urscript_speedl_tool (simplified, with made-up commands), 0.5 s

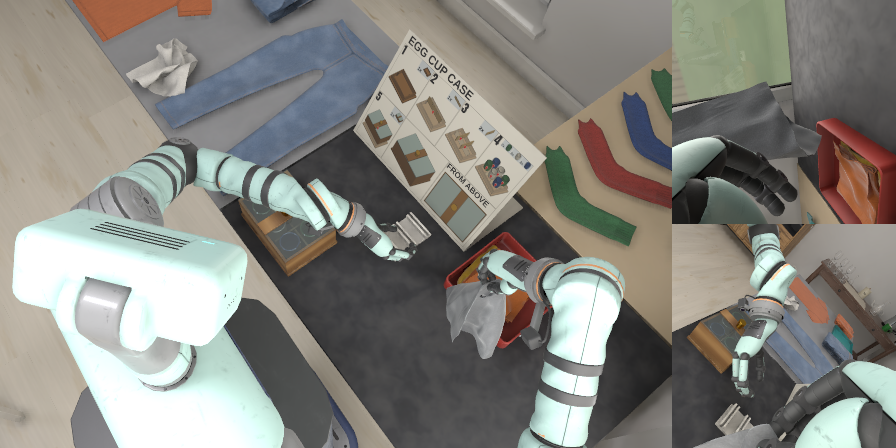R 243 861 308, -2 100 3, -60 -3 80, 0, tips 16 36 103, 17 49 105, 3 47 104. L 122 1025 460, 64 64 42, -55 0 84, 37, tips 13 -15 104, 18 -64 105, 3 -64 105. Base. Camera 1228, 0 90 43, 100 0 0

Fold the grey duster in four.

right: speedl(in_tool([-0.001, 0.002, 0.001, 0.00, 0.00, 0.08]), a=5)
right: rq_move(255)
right: set_thumb([0.000, 0.000, 0.000])
right: set_index([0.000, 0.000, 0.000])
right: set_middle([0.000, 0.000, 0.000])
left: speedl(in_tool([0.009, -0.023, -0.009, -0.04, 0.02, -0.02]), a=5)
left: rq_move(138)
left: set_thumb([0.000, 0.000, 0.000])
left: set_index([0.000, 0.000, 0.000])
left: set_middle([0.000, 0.000, 0.000])
set_base([0.000, 0.000, 0.000])
